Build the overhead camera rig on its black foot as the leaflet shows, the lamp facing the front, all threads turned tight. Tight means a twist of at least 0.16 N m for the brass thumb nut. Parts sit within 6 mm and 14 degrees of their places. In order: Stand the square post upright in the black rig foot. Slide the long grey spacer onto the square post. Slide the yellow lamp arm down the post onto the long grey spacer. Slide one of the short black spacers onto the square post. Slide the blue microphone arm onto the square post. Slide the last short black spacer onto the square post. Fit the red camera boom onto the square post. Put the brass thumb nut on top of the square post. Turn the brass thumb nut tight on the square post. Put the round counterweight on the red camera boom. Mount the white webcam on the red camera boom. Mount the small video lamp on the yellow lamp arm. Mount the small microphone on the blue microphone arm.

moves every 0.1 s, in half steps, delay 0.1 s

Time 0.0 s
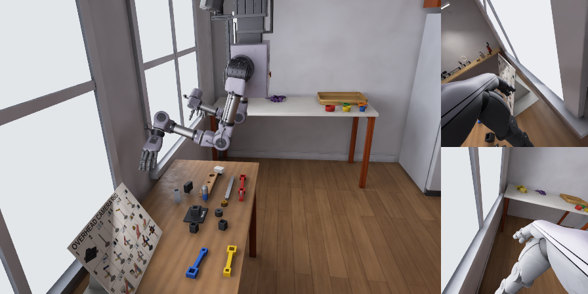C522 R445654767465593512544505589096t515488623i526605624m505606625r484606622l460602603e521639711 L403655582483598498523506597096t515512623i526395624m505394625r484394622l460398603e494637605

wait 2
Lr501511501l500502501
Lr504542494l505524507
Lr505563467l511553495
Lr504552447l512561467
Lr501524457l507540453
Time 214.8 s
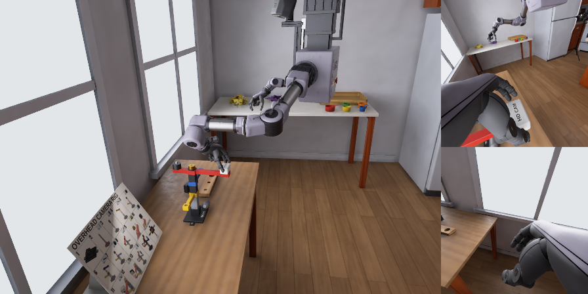C522 R556650785487588455404500527048t515516624i523578626m505579625r489540566l473538559e664614776 L495651561541590489474500403072t515497625i524410625m505410626r489460565l473462559e544596542

L488466528497484516500
L485478544493474513500t500502500i500498500m500499500
L483494556490468510500
L482506562488464508500m500499500
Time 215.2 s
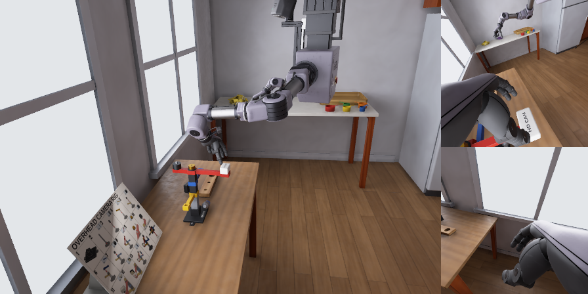C522 R556650785487588455404500527048t515516624i523578626m505579625r489540566l473538559e664614776 L492644567532594490484495401074t515498625i525409625m505408626r489460566l473462559e546578536

L482512564488462508500
L480512559487462506500
L481516557487462506500
L481520555487462506500
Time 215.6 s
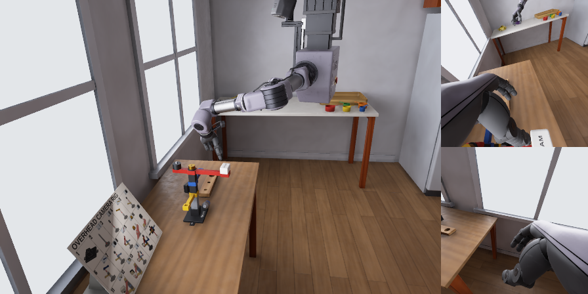C522 R556650785487588455404500528048t515516624i523578626m505579625r489540566l473538559e664614776 L489646579531594488509485402077t515499625i525407625m505408626r489460566l473462559e545570535

L482522552486464508500
L482524550486464508500
L485524548486464508500
L487526546486464508500
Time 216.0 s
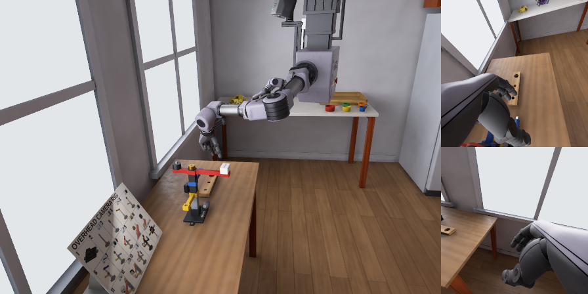C522 R556650785487588455404500528048t515516624i523578626m505579625r489540566l473538559e664614776 L485650589530594487534476409077t515499625i525407625m505408626r489460566l473462559e547582536

L487528544486464508500
L486530540487464506500
L487532538487464506500
L489532539486464508500
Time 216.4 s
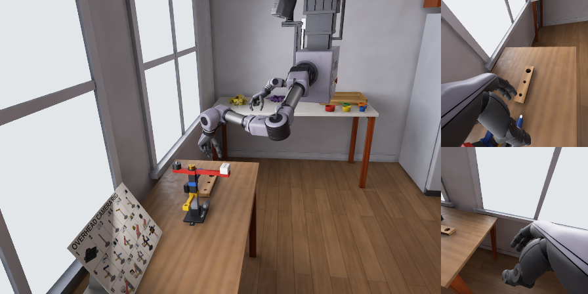C522 R556650785487588455404500528048t515516624i523578626m505579625r489540566l473538559e664614776 L483655598530594486557471424077t515499625i525407625m505408626r489460566l473462559e550605543

L491534535484464507500
L492536533485464505500
L492536531485464505500
L491536527485464505500
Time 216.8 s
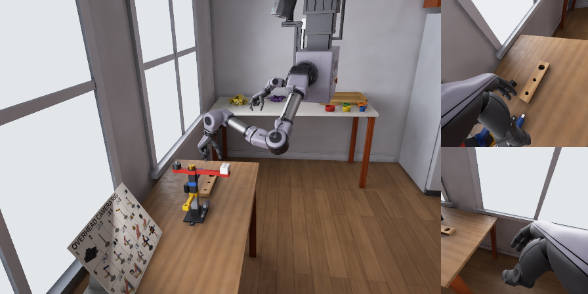C522 R556650785487588455404500528048t515516624i523578626m505579625r489540566l473538559e664614776 L480662606529594485576467444077t515499625i525407625m505408626r489460566l473462559e553628561

L493536525485464505500
L494538523485464505500
L495538524485466505500
L494540521485466505500
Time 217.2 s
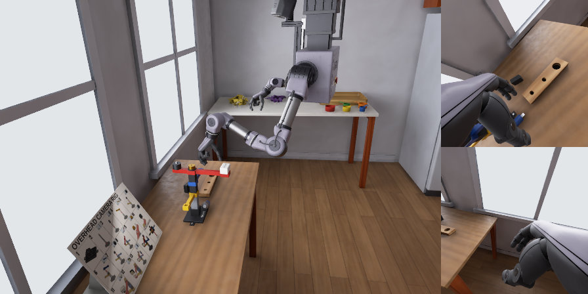C522 R556650785487588455404500528048t515516624i523578626m505579625r489540566l473538559e664614776 L479669611530594484589466470077t515499625i525407625m505408626r489460566l473462559e556641582

L494540519483464505500
L495538517483464505500
L495538515485464505500
L495538513485464505500
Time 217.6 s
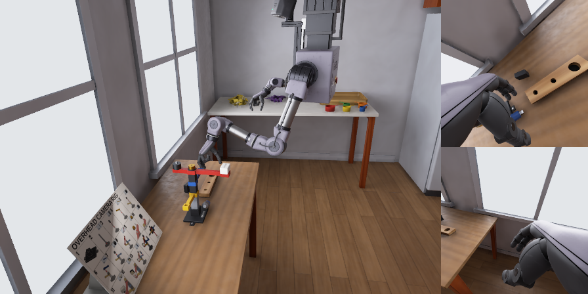C522 R556650785487588455404500528048t515516624i523578626m505579625r489540566l473538559e664614776 L477677615531593482595468497077t515499625i525407625m505408626r489460566l473462559e559646599

L496536511485464505500
L496534511484466507500
L498534512484466507500
L498532510487466506500
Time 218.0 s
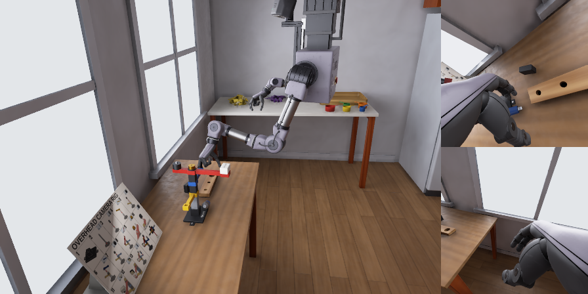C522 R556650785487588455404500528048t515516624i523578626m505579625r489540566l473538559e664614776 L476684618533593481593472525077t515499625i525407625m505408626r489460566l473462559e560647611

L497530507487464506500
L497528506485464505500
L498528508485464505500
L499526506487464506500
